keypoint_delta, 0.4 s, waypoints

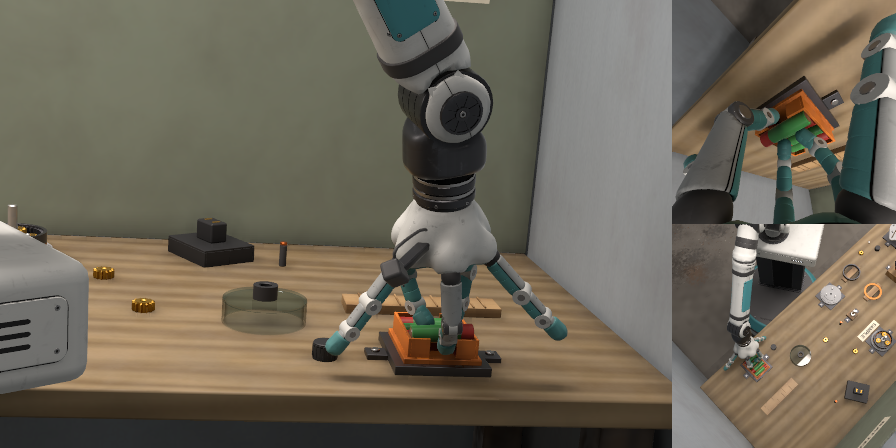R 132 328 1037, 10 95 28, -9 -27 96, 29, tips 0 -23 147, 112 -36 130, 14 18 146, -13 19 147, -110 -36 132. Base. Camera 372, 1 21 98, 100 -7 0

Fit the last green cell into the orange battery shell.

R499487500499498511501504489t500507500i501500499m498497501r504494500l497499497 B500500500
